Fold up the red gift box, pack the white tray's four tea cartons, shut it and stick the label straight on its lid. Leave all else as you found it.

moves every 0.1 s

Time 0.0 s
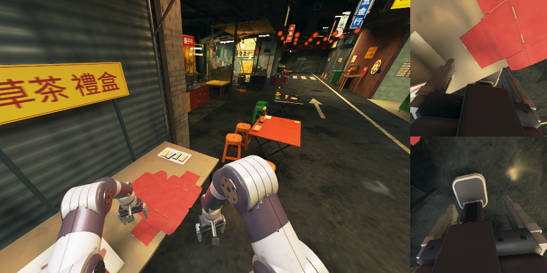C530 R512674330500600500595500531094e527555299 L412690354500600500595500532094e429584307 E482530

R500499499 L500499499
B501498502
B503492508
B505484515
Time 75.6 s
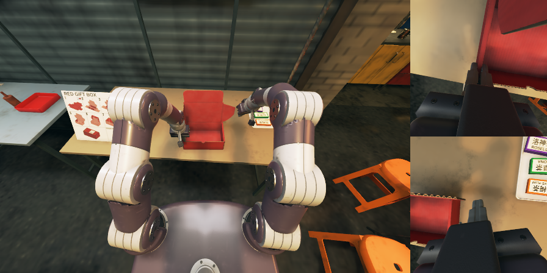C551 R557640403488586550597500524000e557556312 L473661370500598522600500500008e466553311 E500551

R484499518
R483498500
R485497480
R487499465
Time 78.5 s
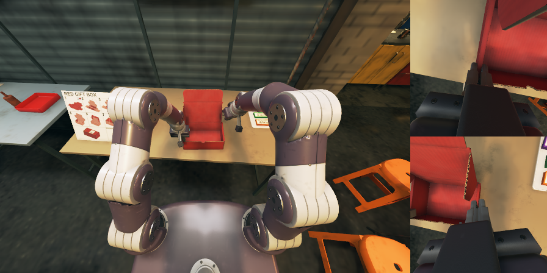C551 R538629385488585552595494530008e548545297 L472661370500598522600500500008e466553311 E500551

R499471497503483485511
R489476502504481482500
R485478504505480482507
R484479505505480483500
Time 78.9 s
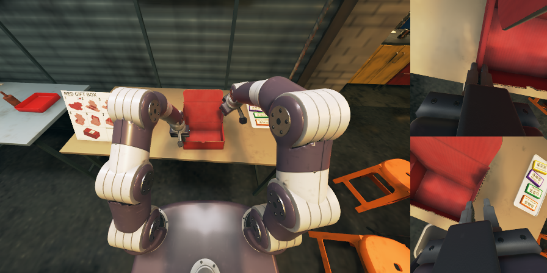C551 R534620386494584554581472552022e547542292 L473661370500598522600500500008e466553311 E500551

R484478504505480483507
R484479504505481483500
R484479505505481483506
R484479505505480483500
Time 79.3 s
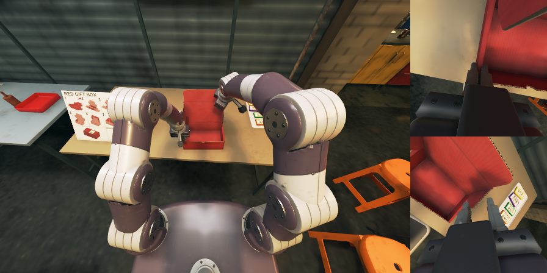C551 R526610389500580560547448571035e544542291 L473661370500598522600500500008e466553311 E500551

R484479505505480483507
R483479506505480483500
R481479509505481484510
R477484522504485487500
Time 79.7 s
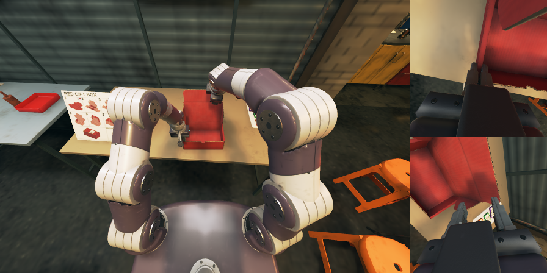C551 R518601394501576565511435575052e541541291 L473661370500598522600500500008e466553311 E500551

R475490534503488490503
R481501535
R490508529502498499500
R496506516
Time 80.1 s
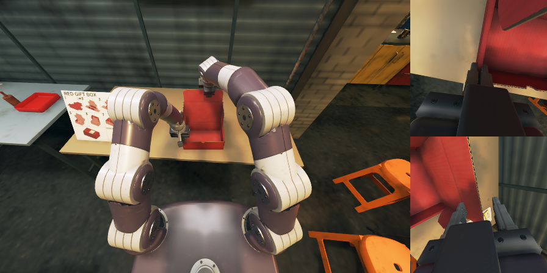C551 R511602406501575566500434575055e535549303 L473661370500598522600500500008e466553311 E500551

hold
R501499499
hold
hold
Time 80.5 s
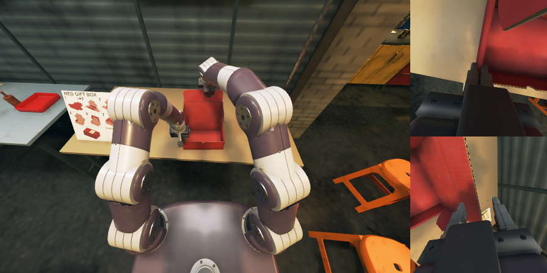C551 R511602408501574567500433574055e535550305 L473661370500598522600500500008e466553311 E500551

hold
hold
R501499499
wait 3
R500516497
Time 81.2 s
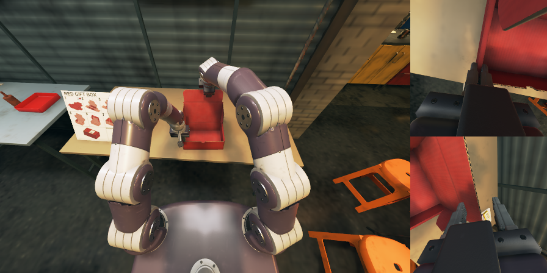C551 R511602408501574567500433574055e535550305 L473661370500598522600500500008e466553311 E500551

R500531493500500500477
R500530482
R501519472500501500466
R502521476501501499500
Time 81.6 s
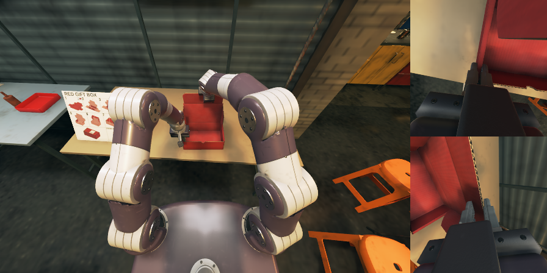C551 R511610402501573569501431573011e535548301 L473661371500598521600500501008e466554313 E500551

R502518492506501499500
R502508496511500500500
R501505493515500500500
R500505491517500500500
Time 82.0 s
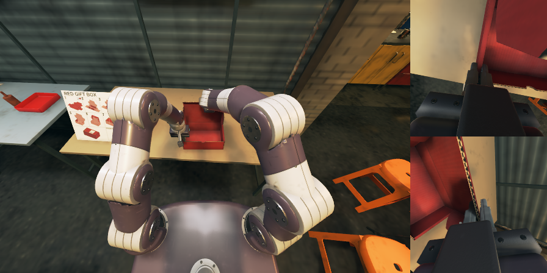C551 R512616398502562579500421562011e536549295 L473661370500598522600500500008e466553311 E500551

R500505493517500500500
R500506495518500500500
R500507497519500500500e501528491 Le501500500
R501506497520500500500e498523497 Le500499500
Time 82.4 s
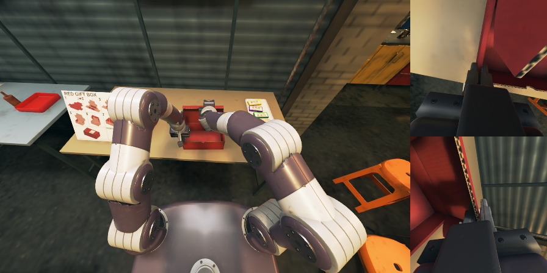C551 R511618396502542591500409542011e537560289 L473661371500598522600500500008e466553312 E500551

R500505497520500500500e496518503
R499503497513500500500
hold
R501499500502500500500
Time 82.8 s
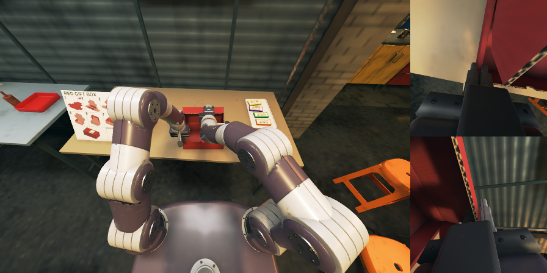C551 R511620394501522598500402522010e536564290 L473660370500598522600500500008e466553311 E500551

R501499500501500500500
hold
hold
R501497494501500500518
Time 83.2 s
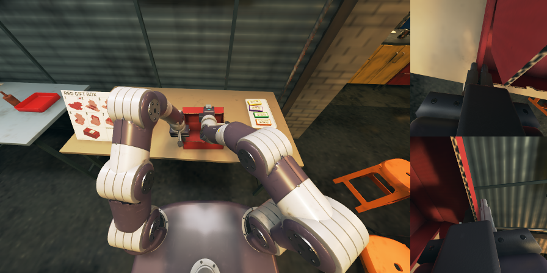C551 R511620394501521598500402521011e536564290 L473660370500598522600500500008e466553311 E500551

R503496484500501501530e502491492 Le501500500
R514496467499507504500e503480485 Le500500499
R527500456498513509500e504474482 Le500501499
R543506469496521515500e502477495 Le500501499
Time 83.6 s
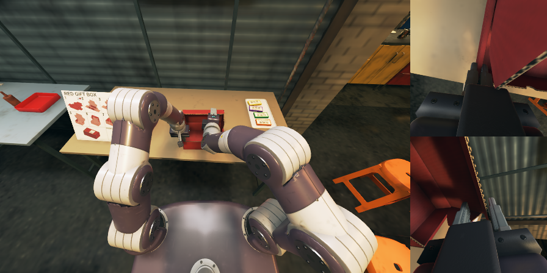C551 R519620380511525596513404523041e538557284 L473661371500598522600500500008e466553311 E500551

R555512490495527520504e500485509 Le500502500
R559517500495531522500
R558518499496532523500 L500500500500500500521
R555517494497532523500
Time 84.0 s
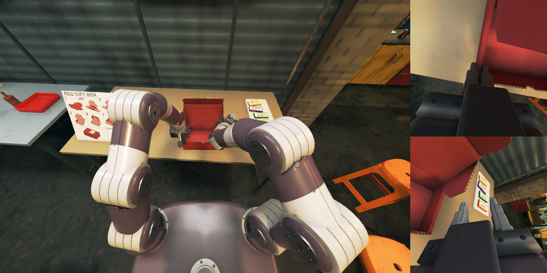C551 R543628379540539583553416514045e539554287 L473661370500598522600500500026e466554310 E500551

R553516489498532522504
R548517486500533521500
R544517484501533521500
R540517482502533520500
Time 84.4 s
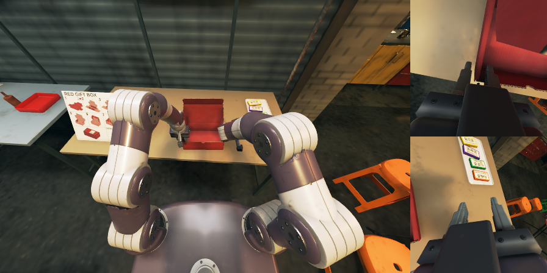C551 R563635373559555560576438482049e542554291 L473661370500598522600500500029e466554311 E500551

R536517480503533520503 L500497499
R533518478504534520500 L500486495
R529517477504533518500 L497475492
R525516477504534517500 L483468490
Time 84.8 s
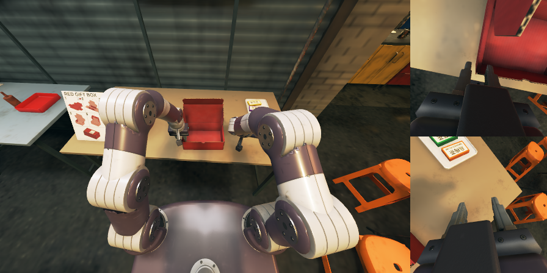C551 R577644364564570533571462441052e546555294 L471654368500598522600500500029e465551307 E500551

R521516478505534517504 L468468490499500500504
R516515479506533516500 L456479490
R514515479506534515500 L448490489499499500504
R511514481506534514500 L445497488
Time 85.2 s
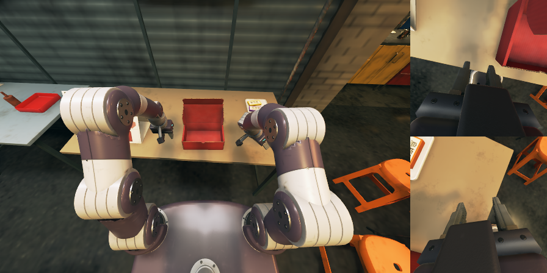C551 R584651355556583509539483409056e551556298 L452646364501598521600499500035e457545299 E500551

R509513483507534514503 L445499487499500501500
R507513484507535513500 L445498487
R505512486507535513500 L446498488499500501503
R503512488506535512500 L454498490
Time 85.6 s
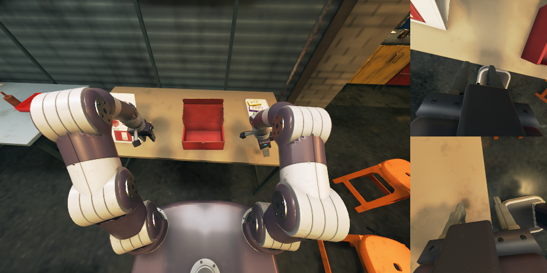C551 R587657348538592493489497401059e556557301 L429646359501598520600499500038e447545297 E500551

R502512491506534511503 L465499491499499501500
R502518493505529510500 L480499495
R502522496504521507500 L493499498
R501516498503511504500
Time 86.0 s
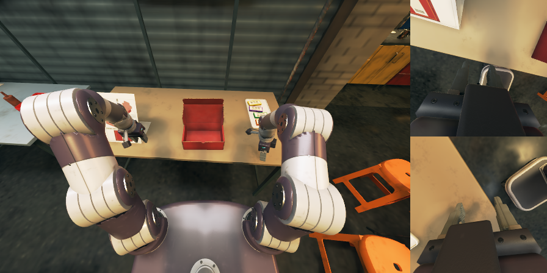C551 R587664346523597488454500411062e562561304 L422645358500598520600500500038e443545296 E500551

hold
R500499498
R500499498500500500500
hold
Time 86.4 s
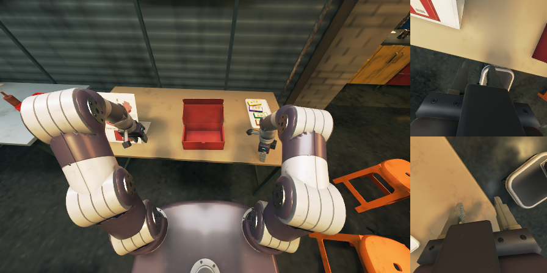C551 R587666346521597488450500413062e563561304 L422645358500598520600500501038e443545296 E500551

B503495504
B507485513
B512475522
B518466530
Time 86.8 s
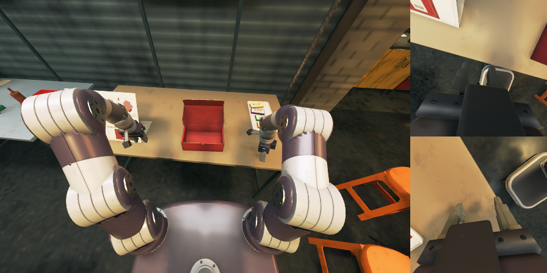C551 R588665346521597488451500413062e562561304 L422645358500598520600500501038e443545297 E500551

B523458537
R501500501 B526452543
B529447549
B530444551
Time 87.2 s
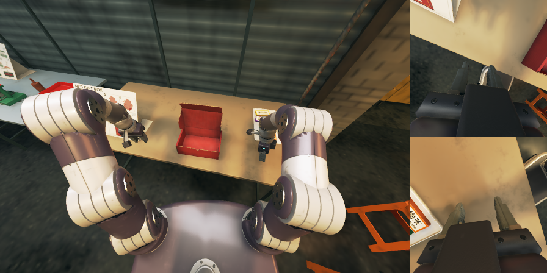C551 R587665346521597488451500413062e563561305 L422645358500598520600500501038e443545297 E500551

B531443552
B531444551
B530446549
B527450545
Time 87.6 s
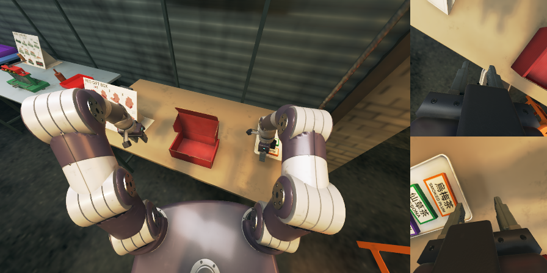C551 R587666346521597488451500413062e560561302 L422645358500598519600500501038e441545296 E500551

B523455540
B519463533
B514473525
B509483516
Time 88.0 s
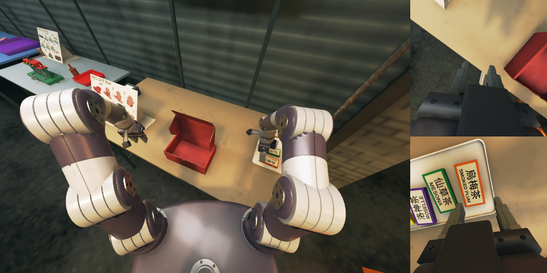C551 R586666346521597488451500413062e560561303 L421645357500598519600500501038e441545296 E500551

B504492507
hold
hold
hold
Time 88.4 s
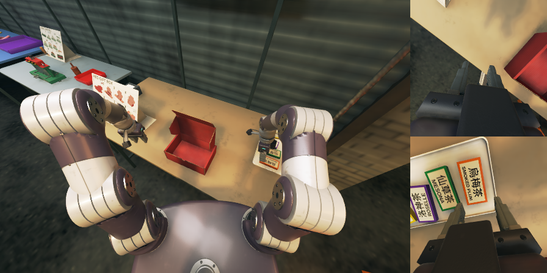C551 R587665346521597488451500413062e563561305 L422645358500598520600500501038e443545296 E500551

hold
R514508496
R525515492500499500500
R519516493
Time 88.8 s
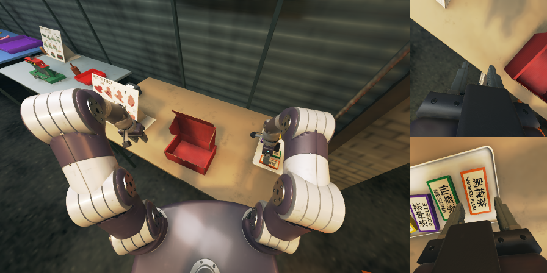C551 R593670344521597488451499413062e565563305 L422645358500598519600500501038e443545296 E500551

R508514496
R504513498
R503513497
R502509498
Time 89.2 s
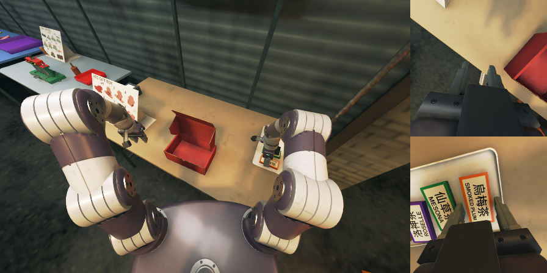C551 R595676343521597488451499413062e568567307 L422645358500598519600500501038e443545296 E500551

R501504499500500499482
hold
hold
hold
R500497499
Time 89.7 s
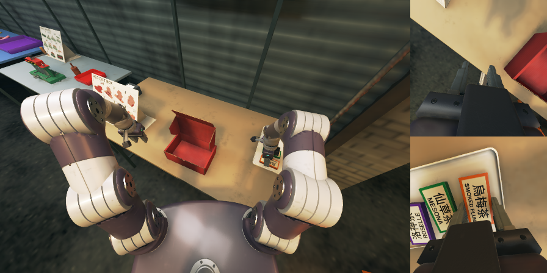C551 R595677343522597488451500413050e568568308 L422645358500598520600500501038e443545296 E500551

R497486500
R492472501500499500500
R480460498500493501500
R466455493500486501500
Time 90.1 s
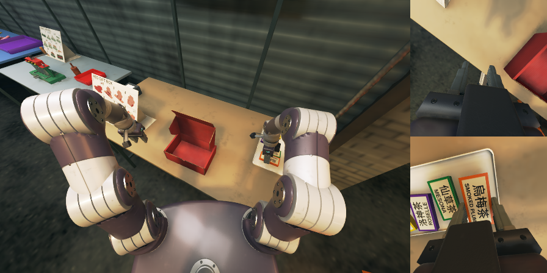C551 R591666343522597489456500410050e564561302 L422645357500598519600500501038e443545296 E500551

R451465489500478500500
R442477486500473500500e473474474 Le500501500
R442476486502473500500e476469473 Le500502500
R446467487504475501500
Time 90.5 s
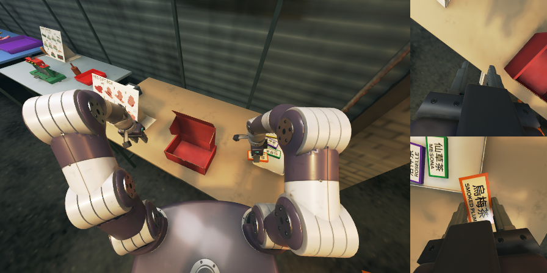C551 R568653339526596501490503401050e552549289 L422646358500598519600500501038e443546296 E500551

R452457488507477501500
R457451490508479501500
R457450490508480501500
R455458491506479501500
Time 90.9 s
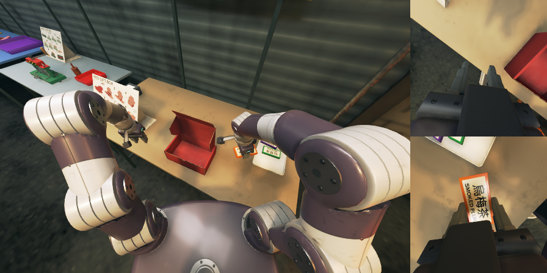C551 R548634336523595521523515404050e550540268 L422646358500598519600500501038e443546297 E500551

R450484489501476500500
R447513486496475498500
R449533486492476497500
R452543488490477497500
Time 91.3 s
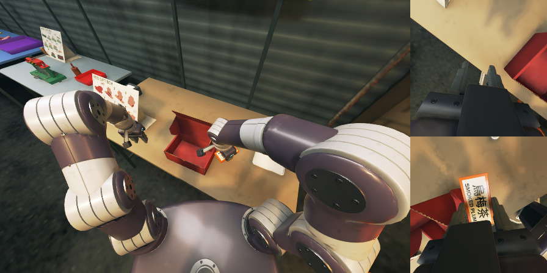C551 R528633331519595526552513416050e546540270 L422646358500598520600500501038e443546297 E500551

R450542496491478498500
R446535505493478498500
R445522518496480499500
R444512530498482501500
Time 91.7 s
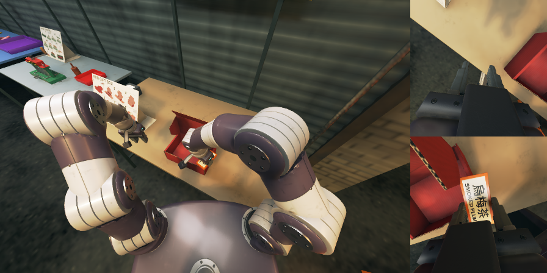C551 R504650333517597520579499438050e529547285 L422646358500598520600500501038e444546296 E500551

R445506538499484502500
R449505540500486502500
R459505536501491501500
R469505530502495501500
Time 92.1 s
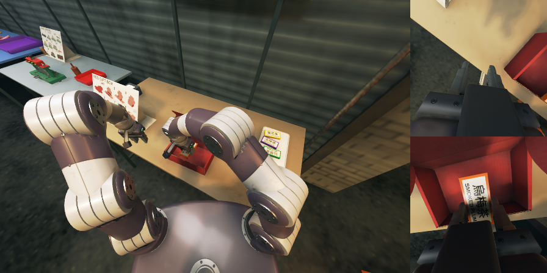C551 R482653350512597521589498455050e516558297 L422646358500598520600500501038e444546296 E500551

R484503517
R495501505501499501500
hold
R501499499
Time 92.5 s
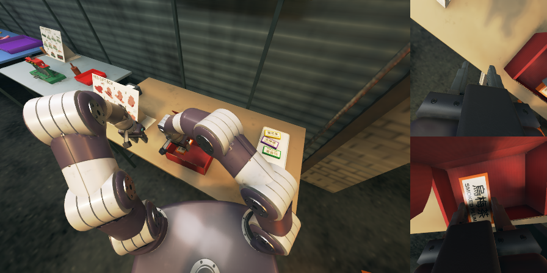C551 R478654354511597522590500457050e513561299 L422646358500598520600500501038e444546296 E500551

hold
hold
R500499500
hold
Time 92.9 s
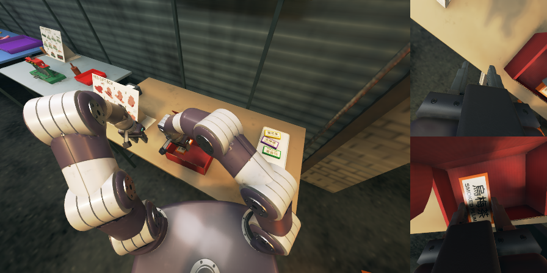C551 R478654354511597522590500457050e513561299 L422646358500598519600500501038e444546296 E500551

hold
hold
R501518502
R500537505
